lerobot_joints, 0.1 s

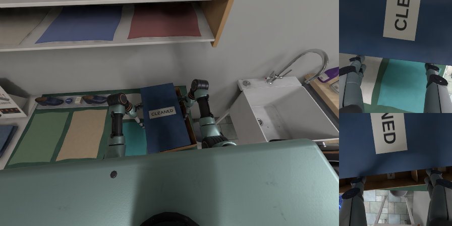R joints 14 -5 86 12 -101 1, 490 -136 141, -3 29 -96, 100 4 -2, 126, tips 0 -75 146, 12 74 146, -12 74 147. L joints 6 -3 96 14 -100 14, 456 150 140, 3 -29 -96, -98 -19 3, 126, tips 0 75 146, 12 -74 147, -12 -74 147. Torso joints 914. Base. Head -6 63. Camera 117 -8 835, 45 -4 -89, -10 -100 0
{"right_j1.pos": 14.4, "right_j2.pos": -5.1, "right_j3.pos": 85.5, "right_j4.pos": 12.3, "right_j5.pos": -101.0, "right_j6.pos": 1.2, "right_grip.pos": 100, "right_thumb_x.pos": 0.0, "right_thumb_y.pos": -75.2, "right_thumb_z.pos": 145.7, "right_index_x.pos": 11.5, "right_index_y.pos": 74.0, "right_index_z.pos": 146.4, "right_middle_x.pos": -11.5, "right_middle_y.pos": 73.7, "right_middle_z.pos": 146.7, "left_j1.pos": 5.8, "left_j2.pos": -3.2, "left_j3.pos": 96.3, "left_j4.pos": 14.2, "left_j5.pos": -100.1, "left_j6.pos": 14.0, "left_grip.pos": 100, "left_thumb_x.pos": 0.0, "left_thumb_y.pos": 75.2, "left_thumb_z.pos": 146.1, "left_index_x.pos": 11.5, "left_index_y.pos": -73.9, "left_index_z.pos": 146.6, "left_middle_x.pos": -11.5, "left_middle_y.pos": -74.1, "left_middle_z.pos": 146.5, "t1.pos": 914.0, "forward.pos": 0.0, "left.pos": 0.0, "turn_left.pos": 0.0, "pan.pos": -5.6, "tilt.pos": 63.0}

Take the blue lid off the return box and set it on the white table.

{"right_j1.pos": 14.3, "right_j2.pos": -5.2, "right_j3.pos": 85.6, "right_j4.pos": 12.4, "right_j5.pos": -100.9, "right_j6.pos": 1.4, "right_grip.pos": 100, "right_thumb_x.pos": 0.0, "right_thumb_y.pos": -75.2, "right_thumb_z.pos": 144.7, "right_index_x.pos": 11.5, "right_index_y.pos": 74.9, "right_index_z.pos": 146.6, "right_middle_x.pos": -11.5, "right_middle_y.pos": 73.6, "right_middle_z.pos": 146.8, "left_j1.pos": 5.7, "left_j2.pos": -3.3, "left_j3.pos": 96.5, "left_j4.pos": 14.2, "left_j5.pos": -99.9, "left_j6.pos": 14.3, "left_grip.pos": 100, "left_thumb_x.pos": 0.0, "left_thumb_y.pos": 74.2, "left_thumb_z.pos": 145.4, "left_index_x.pos": 11.5, "left_index_y.pos": -74.1, "left_index_z.pos": 146.5, "left_middle_x.pos": -11.5, "left_middle_y.pos": -74.1, "left_middle_z.pos": 146.5, "t1.pos": 914.0, "forward.pos": 0.0, "left.pos": 6.5, "turn_left.pos": 0.0, "pan.pos": -5.6, "tilt.pos": 63.0}
